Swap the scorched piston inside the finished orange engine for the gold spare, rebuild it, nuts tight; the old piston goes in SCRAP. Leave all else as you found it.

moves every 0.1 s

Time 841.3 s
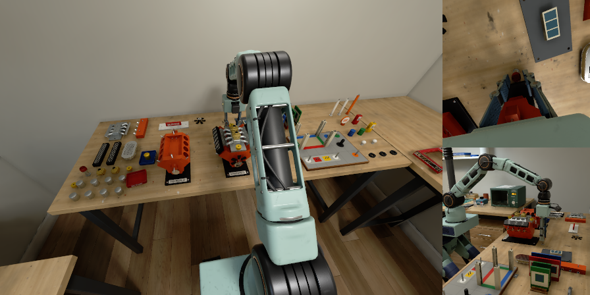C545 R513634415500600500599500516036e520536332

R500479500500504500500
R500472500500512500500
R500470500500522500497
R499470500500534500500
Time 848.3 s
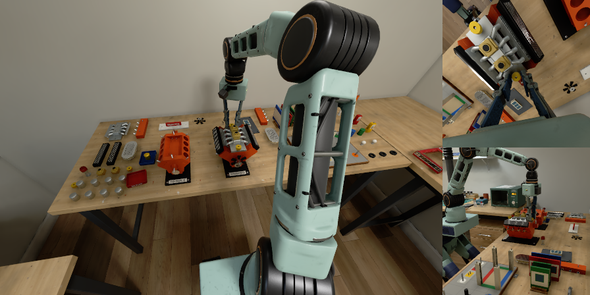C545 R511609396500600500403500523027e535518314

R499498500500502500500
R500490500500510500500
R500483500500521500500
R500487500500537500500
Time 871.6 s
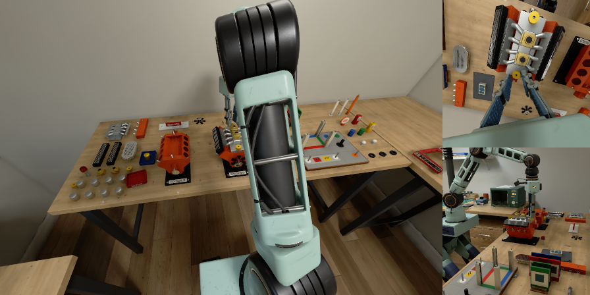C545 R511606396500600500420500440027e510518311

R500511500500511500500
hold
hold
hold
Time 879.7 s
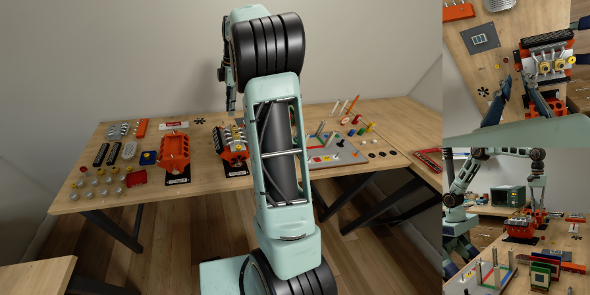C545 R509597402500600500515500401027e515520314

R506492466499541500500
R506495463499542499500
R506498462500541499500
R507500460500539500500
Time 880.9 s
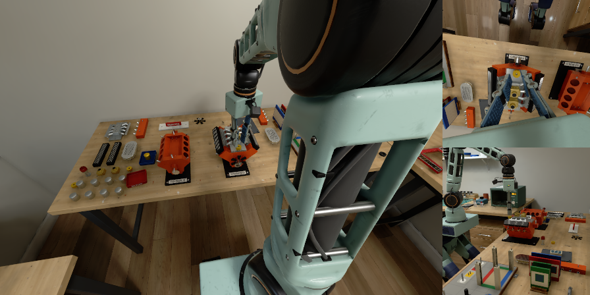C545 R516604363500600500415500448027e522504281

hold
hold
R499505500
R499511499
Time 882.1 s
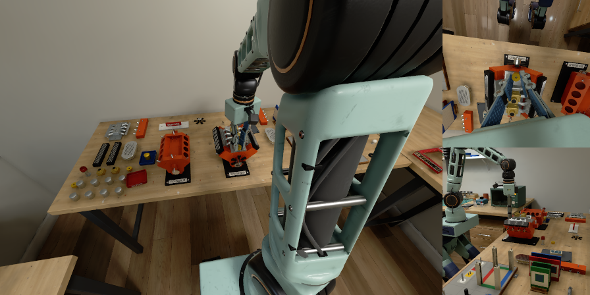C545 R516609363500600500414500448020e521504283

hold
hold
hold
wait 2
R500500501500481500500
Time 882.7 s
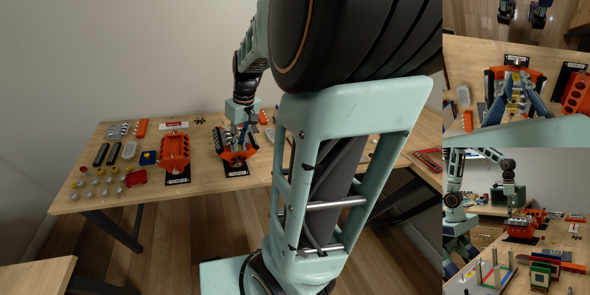C545 R516609363500600500415500448019e521504283

R500500501500462500500
R500500501500451501500
R500500501500446501500
R500500501500442501500
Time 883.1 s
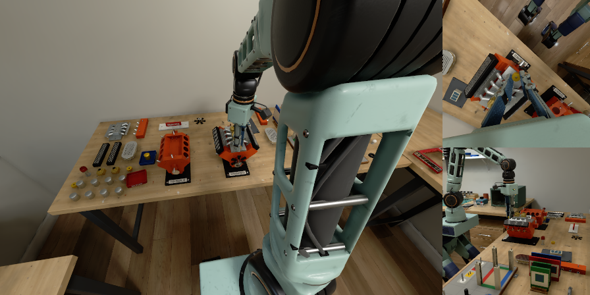C545 R516609363500600500467500406019e522504283

R500499501500441501500
R500500501500442501500
R500500501500442501500
R500500501500442501500
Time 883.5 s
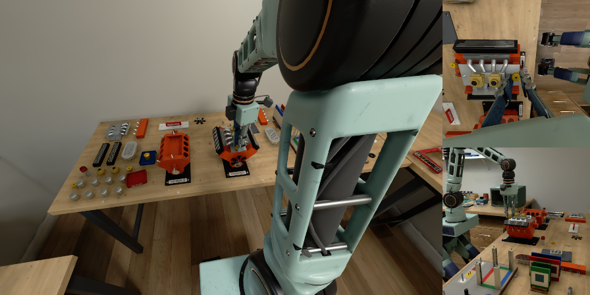C545 R516609363500600500552500414019e523504283

R500500501500441501500
R500500501500443501500
R500500501500443501500
R500500501501441501500
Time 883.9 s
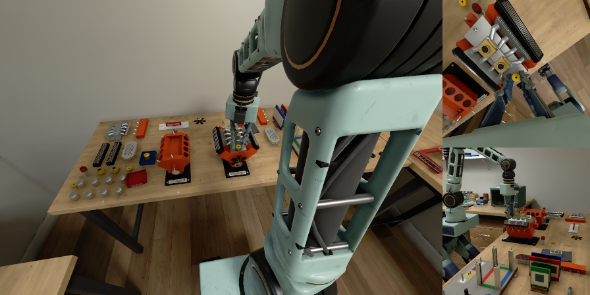C545 R516609363500600499599500486019e524504284

R500500501501442501500
R500500501500442501500
R500500501500442501500
R500500501500442501500
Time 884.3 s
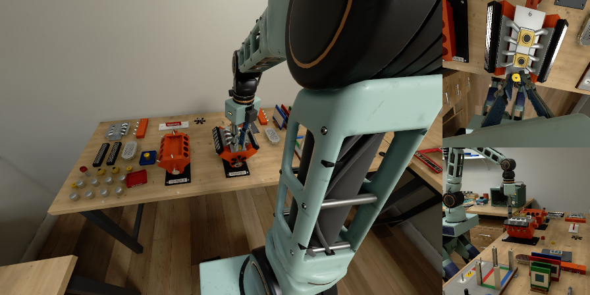C545 R516609363500600500574500568019e525504283

R500500501500443501500
R500500501500443501500
R500500501500441501500
R500500501500441501500
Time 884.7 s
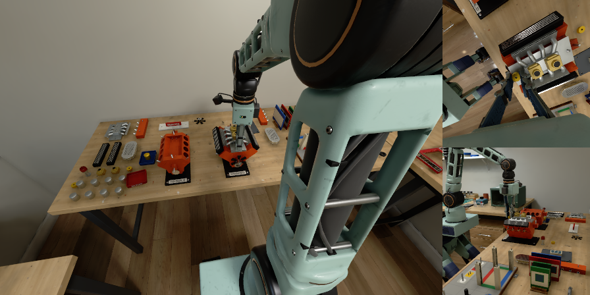C545 R516609363500600500495500600019e526504284

R500500501500443501500
R500500501500442501500
R500499501501443501500
R500500501501448501500
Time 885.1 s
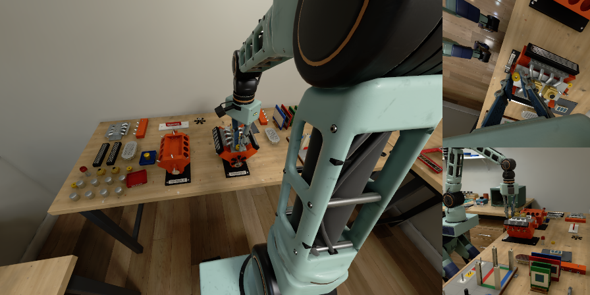C545 R516609363500600499421500561019e527504284

R500500501500456501510
R500500501500474500507
hold
hold
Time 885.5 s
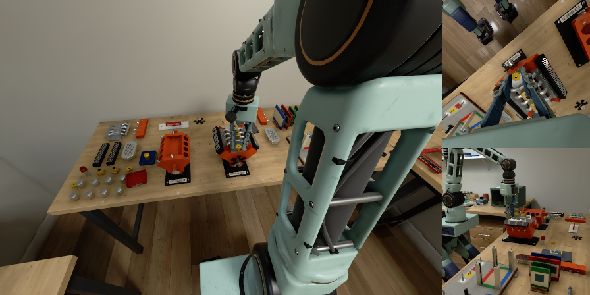C545 R516609363500600500403501523027e527504284

R500498499500502500500
R500490499500510500500
R499483500500521500500
R500487500500537500500
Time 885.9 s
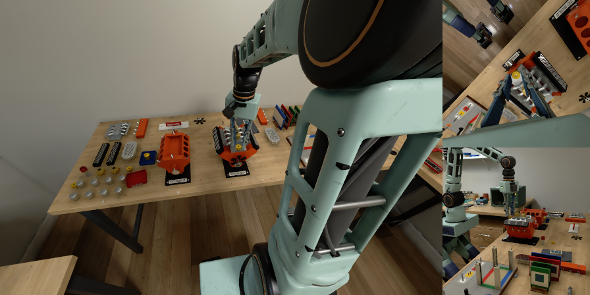C545 R516605363500600500408500538027e527504282

R500495500500550500500
R500500500500556499500
R500500500500557499500
R500500500500557500500
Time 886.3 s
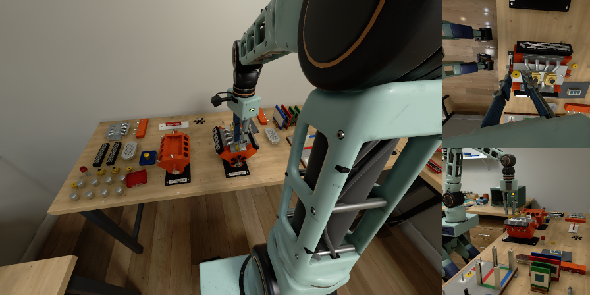C545 R516604363500600500463500593027e527504282

R500500500500556500500
R500500500500556499500
R500500500500556499500
R500500500500556500500
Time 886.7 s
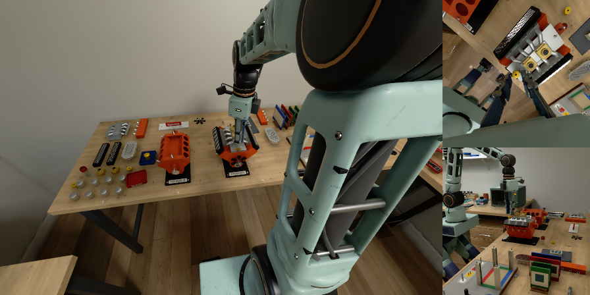C545 R516604363500600500545500589027e526504281

R500500500500557500500
R500500500500556499500
R500500500500557499500
R500500500500556500500
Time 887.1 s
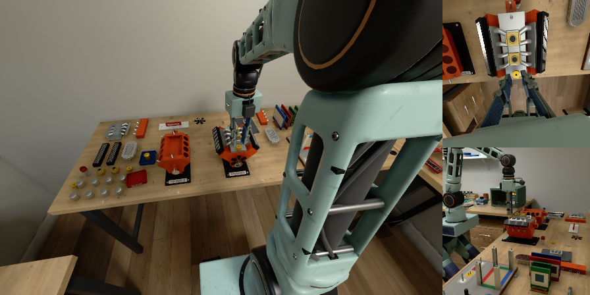C545 R516604363500600500597500524027e526504281

R500500500500557500500
R500500500500557500500
R500500500500556500500
R500500500500557499500
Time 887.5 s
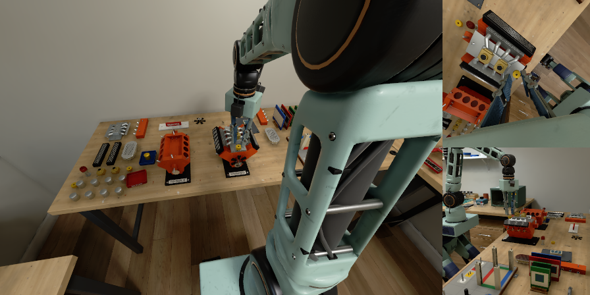C545 R516604363500600500581500442027e525504281

R500500500500556499500
R500500500500556500500
R500500500500556500500
R500500500500557499500
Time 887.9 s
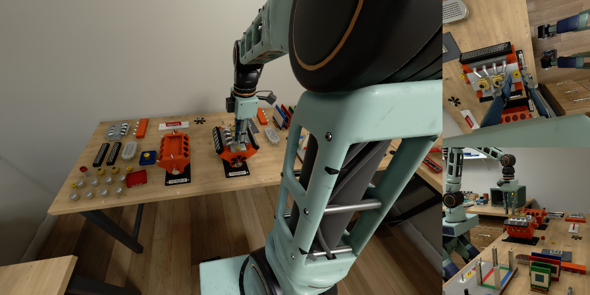C545 R516604363500600500509500400027e525504281

R500500500500556499500
R500500500500557500500
R500502500500554500500
R500510500500543499500e493501503
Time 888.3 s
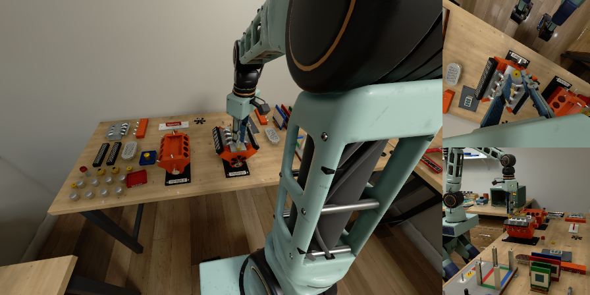C545 R516604363500600500432500427027e524504281

R500517500500529499485
R499513500500515500500
hold
R500501500
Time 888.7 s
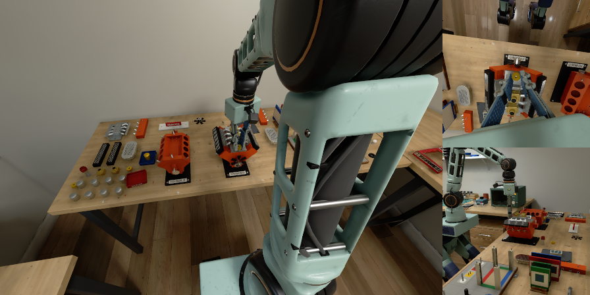C545 R516609363500600500415500448020e522504283

hold
hold
hold
hold
R500501500500481500500
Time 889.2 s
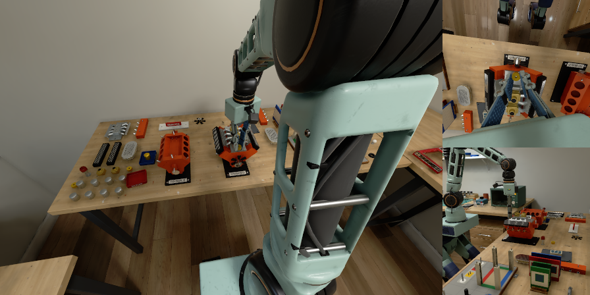C545 R516609363500600500416500445019e522504283

R500501500500462500500
R500501500500451500500
R500501500500445501500
R501501500500441501500
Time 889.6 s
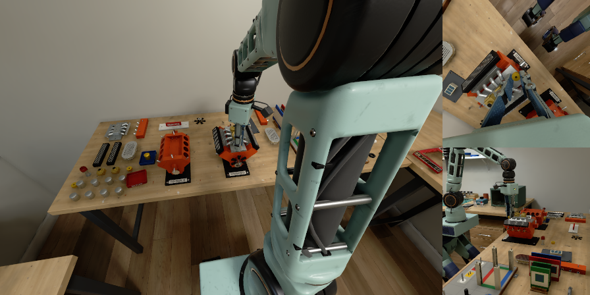C545 R516609363500600500477500403019e523504283

R501501500500441501500
R501501501500441501500
R501501501500441501500
R501501501500441500500
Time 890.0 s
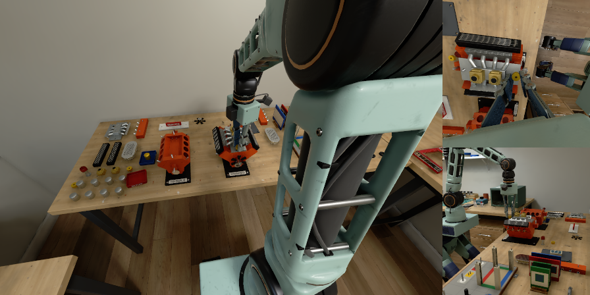C545 R516609363500600500560500420019e524504283

R500501501500441500500
R500501501500441501500
R500501501500442501500
R500501501500441501500
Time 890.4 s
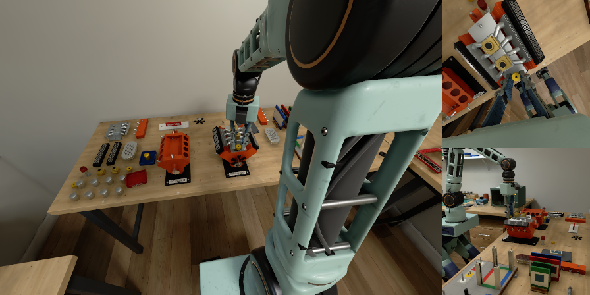C545 R516609363500600500600500495019e525504283

R500501501500440501500
R500501501500440501500
R500501501500441501500
R500501501500441501500
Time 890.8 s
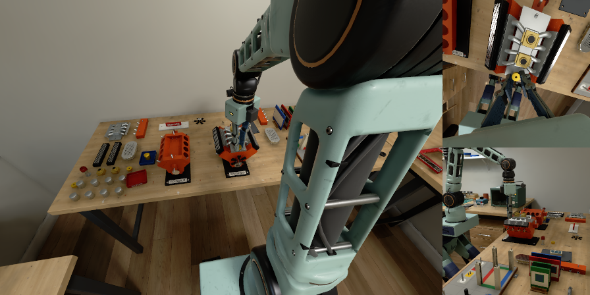C545 R516609363500600500567500574019e526504283

R499501501500441501500
R499501501500441501500
R499501501500441501500
R499501501500441501500
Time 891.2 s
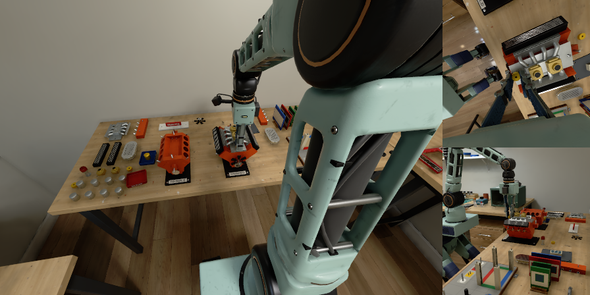C545 R516609363501600500486500599019e526504283

R499501501500440501500
R499501501500441501500
R499501500500443501500
R499501500500447501500
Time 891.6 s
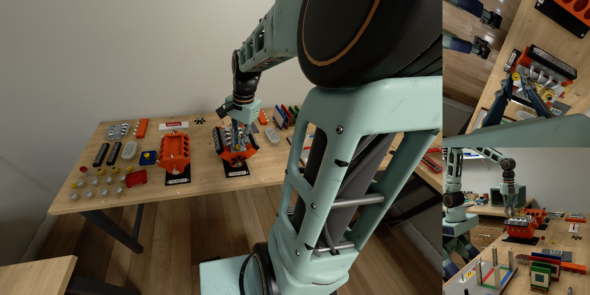C545 R516609363501600500415500553019e527504283

R499501500500455501510
R500501500500473501507
hold
hold
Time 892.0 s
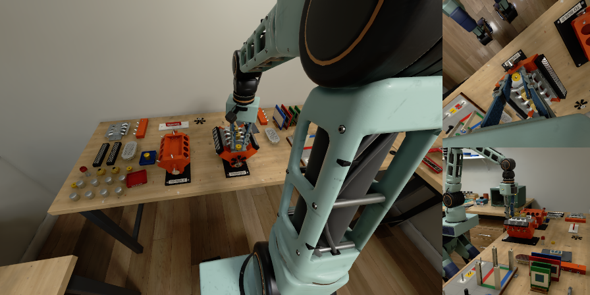C545 R516609363500600500403500524027e528504283

R500498500500501500500
R500490500500510500500
R500482500500521500500
R500486500500537500500
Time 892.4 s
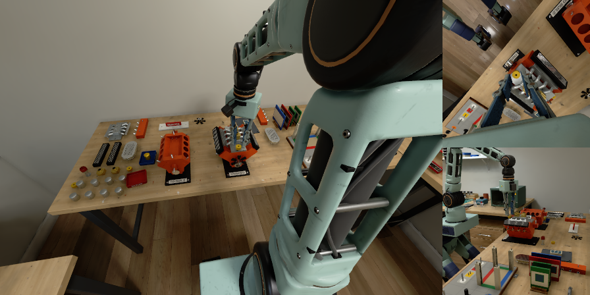C545 R516604363500600500411500546027e528504282

R500496501500550499500
R499500501499554499500
R499500500500556500500
R500500500500557500500
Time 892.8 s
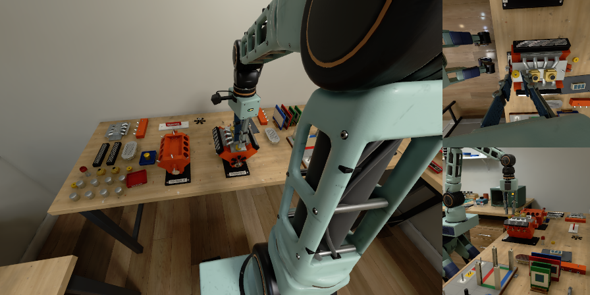C545 R516604363500600500473500596027e527504281

R500500499500556499500
R500501500500556499500
R500500500500556500500
R500500500500556500500
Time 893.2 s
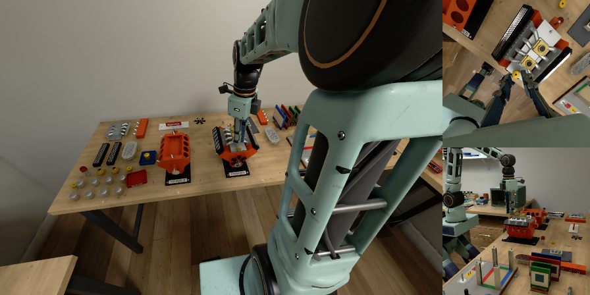C545 R516604363500600500556500583027e527504281

R500500500500556500500
R500500500500556499500
R500500500500557499500
R500500500500556500500
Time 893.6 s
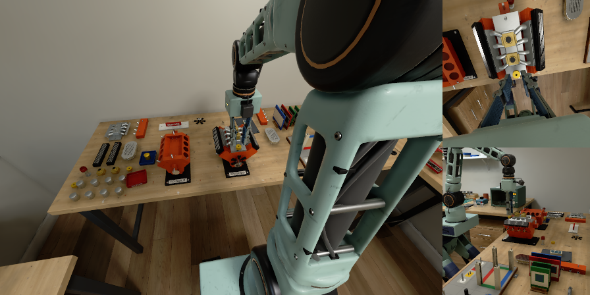C545 R516604363500600500599500513027e526504281

R501500500500557500500
R500500500500557500500
R500500500500557499500
R500500500500557499500
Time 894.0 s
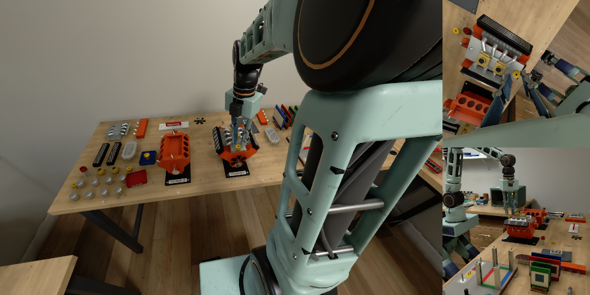C545 R516604363500600500575500433027e526504281

R500500500500556500500
R500500500500556500500
R500500500500557500500
R499500500500556499500
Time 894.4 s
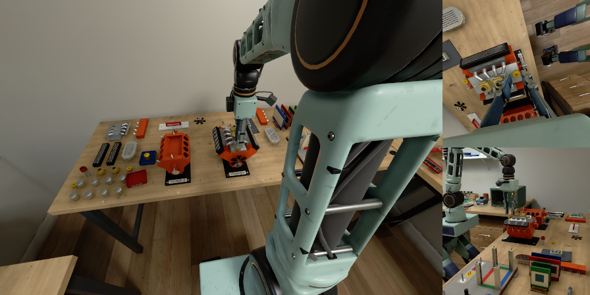C545 R516604363500600500499500400027e525504281

R500500500500557499500
R500500500500556499500
R500502500500554500500
R500510500500543500500
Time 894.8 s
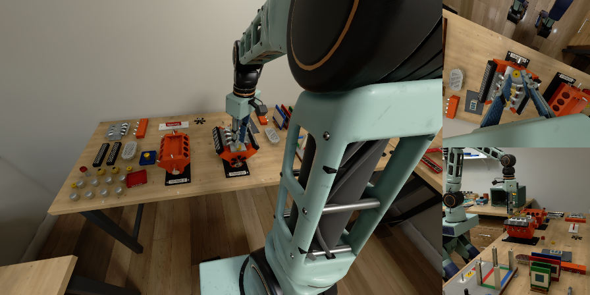C545 R516604363500600500426500433027e524504282

R500517500500529500485
R500513500500515499500
hold
R500501500501500500500
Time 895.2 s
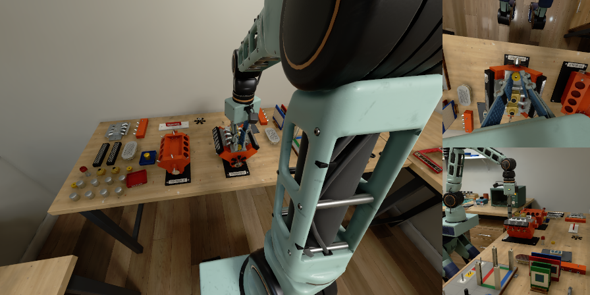C545 R516609363500600500414500448020e524504283

hold
hold
hold
hold
R500500500500481500500
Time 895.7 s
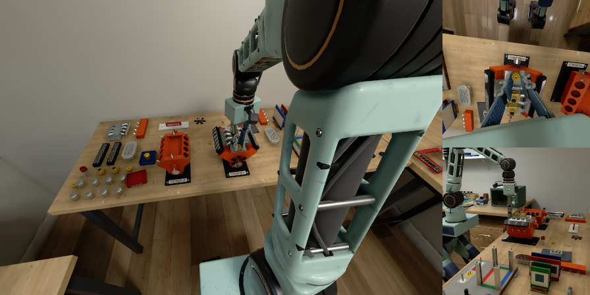C545 R516609363500600500416500445020e524504283

R500500500500462500500
R500500500500450500500
R500500500500445501500
R501500500500442501500
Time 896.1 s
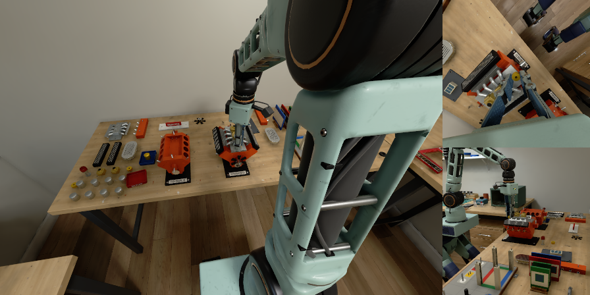C545 R516609363500600500478500402020e524504283

R501500501500443500500
R501500501500443500500
R500500501500442501500
R500500501500441501500
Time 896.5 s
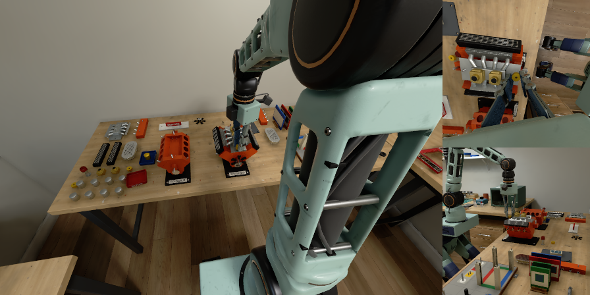C545 R516609363500600500561500421019e525504283

R500500501500442500500
R500500501500442500500
R500500501500442501500
R500500501500441501500
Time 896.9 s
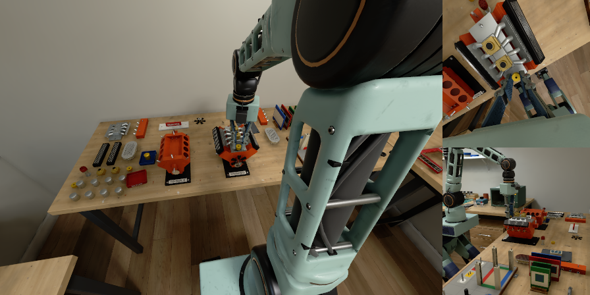C545 R516609363500600500600500496019e526504283

R500500501500441501500
R500500501500441501500
R500500501500443501500
R500500501500442501500
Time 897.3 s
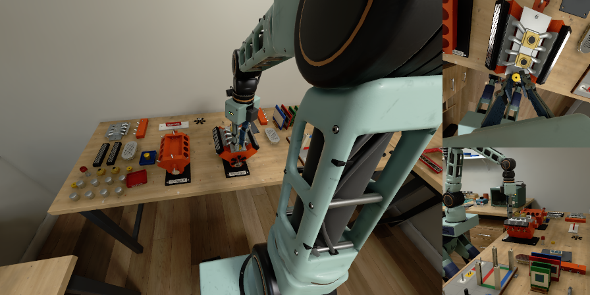C545 R516609363500600500566500575019e527504284

R500500501500442501500
R500500501500442501500
R500500501500442501500
R500500501500442501500
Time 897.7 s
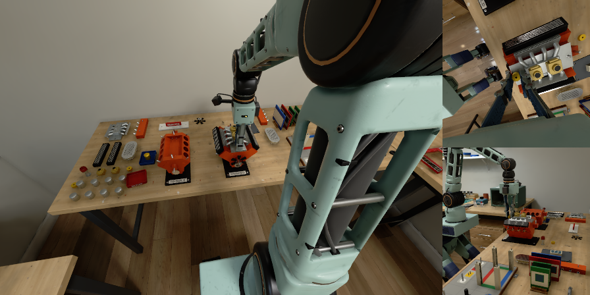C545 R516609363500600499485501599019e528504284

R500500501500442501500
R500500501501441501500
R500500501501443501500
R500500501500448501500
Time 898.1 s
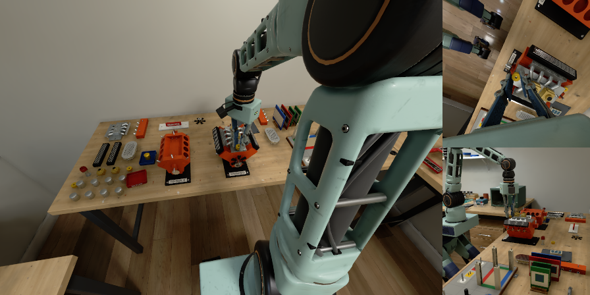C545 R516609363500600500415500552019e529504284

R500500501500456501510
R500500501501475500507
R500500501501491500500
hold
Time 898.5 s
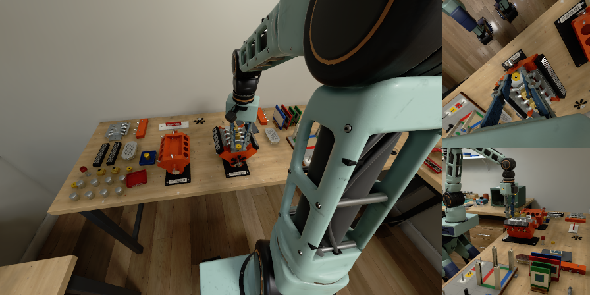C545 R516608363500600500403500523030e529504284

R500499499500502500500
R500491499500510500500
R500483500500521500500
R500487500500537500500
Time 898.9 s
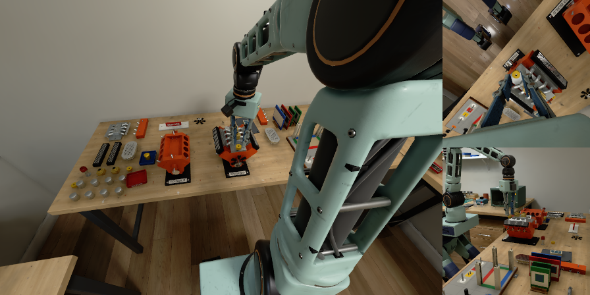C545 R516604363500600500411500545027e529504282

R500495500500550500500
R500499500500556500500
R500500500500556499500
R500501500499556499500
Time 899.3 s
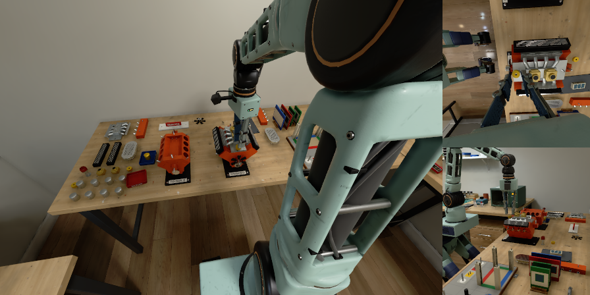C545 R516603363500600500474500597027e528504281

R500501500499556500500
R500500500500556500500
R500500500500556499500
R500500500500556499500
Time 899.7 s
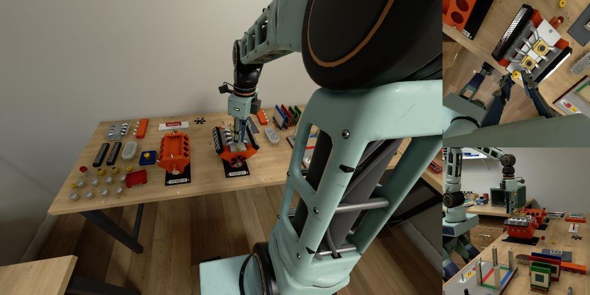C545 R516604363500600500555500584027e528504282

R500500500500556499500
R500500500500557500500
R499500500500557500500
R500500500500557499500
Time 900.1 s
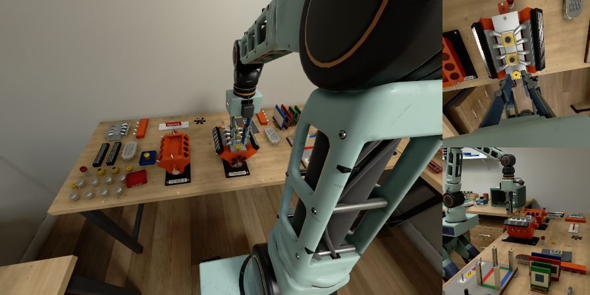C545 R516604363500600500599500512027e527504282

R500500500500556499500
R500500500500556500500
R500500500500556500500
R500500500500557499500
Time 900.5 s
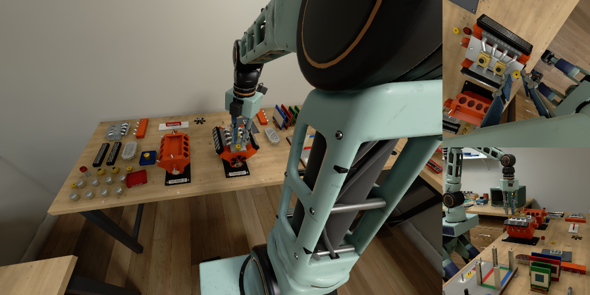C545 R516604363500600500574500433027e526504282

R500500500500556499500
R500500500500556499500
R500500500500557500500
R500500500500556500500
